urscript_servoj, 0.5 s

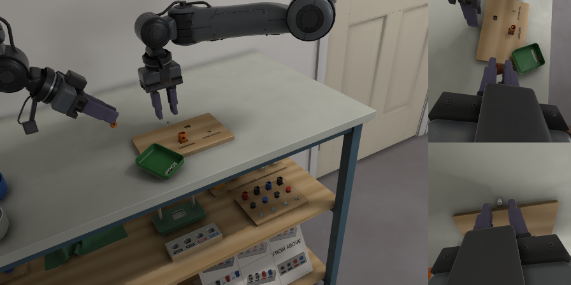R joints 5 -3 -19 87 -40 -92 87, 407 -57 44, 1 1 -100, -47 -88 -1, 30. L joints 57 37 -86 77 -63 25 6, 410 110 120, -35 -63 -69, -88 48 0, 14. Torso joints 582. Base. Camera -183 527 478, 51 -66 -55, -83 -56 -9
servoj([0.0791, -0.0543, -0.3247, 1.5132, -0.7049, -1.6024, 1.5200]) # right
rq_move(173) # right
servoj([0.9943, 0.6465, -1.4966, 1.3410, -1.0974, 0.4327, 0.1002]) # left
rq_move(216) # left
set_torso([0.582])
set_base([0.000, 0.000, 0.0000])

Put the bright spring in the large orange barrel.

servoj([0.0888, -0.0518, -0.3362, 1.4903, -0.6859, -1.5995, 1.5340]) # right
rq_move(255) # left
set_base([0.000, 0.000, 0.0001])
